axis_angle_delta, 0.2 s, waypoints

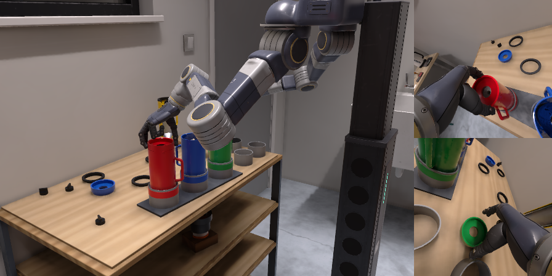R 551 -162 69, 0 0 -100, 43 90 0, 96, tips 15 -12 123, 23 104 125, 6 106 125, -10 40 66, -21 40 60. L 446 313 228, 0 -1 -100, -75 -66 1, 79, tips 15 0 125, 24 -94 125, 6 -94 125, -10 -40 62, -21 -40 55. Base. Camera -345 1141 615, 56 -77 -31, -81 -59 -1

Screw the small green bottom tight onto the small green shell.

right position: 0.0 0.0 0.0; thumb: 0.0 0.0 0.0; index: 0.0 0.2 0.0; middle: 0.0 0.0 0.0; ring: 0.0 0.0 0.0; little: 0.1 0.0 0.0
left position: -0.1 -0.1 -1.4; rotation: 0.00 0.01 -1.00 4.0; gripper: 6.4; thumb: 0.4 -5.5 -1.0; index: -0.3 3.1 -0.2; middle: 0.0 2.8 -0.5; ring: 0.0 0.0 -0.2; little: 0.0 0.0 -0.1
base: 0.0 0.0 0.0
